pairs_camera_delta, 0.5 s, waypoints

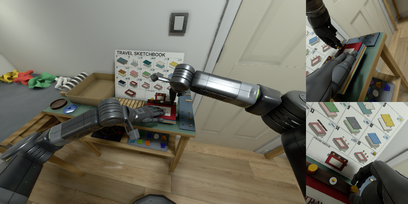R 105 -10 555, -3 73 68, 26 -65 71, 18, tips 14 29 124, 24 61 125, 6 63 125, -10 43 56, -22 42 51. L -25 117 499, 10 67 74, -77 52 -36, 30, tips 56 -104 75, 27 -143 97, 4 -154 102, -18 -145 98, -40 -123 85. Base. Head 4 33. Camera 1257, -1 -73 -68

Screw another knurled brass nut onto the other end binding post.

R: position x=+1 y=+1 z=+1 rotation rx=+2.2 ry=-44.3 rz=-40.8 grip=+3 thumb thumb_x=+1 thumb_y=+1 thumb_z=+0 index index_x=-1 index_y=+3 index_z=+0 middle middle_x=+0 middle_y=+2 middle_z=+0 ring ring_x=+0 ring_y=-3 ring_z=+8 little little_x=+1 little_y=-3 little_z=+7 | L: position x=-3 y=+9 z=+6 rotation rx=-2.9 ry=-1.9 rz=+1.9 grip=-15 thumb thumb_x=+0 thumb_y=+0 thumb_z=+0 index index_x=+0 index_y=+0 index_z=+0 middle middle_x=+1 middle_y=+22 middle_z=+19 ring ring_x=+0 ring_y=+1 ring_z=+1 little little_x=+0 little_y=+1 little_z=+1 | base forward=+0 left=+0 turn_left=+0.0
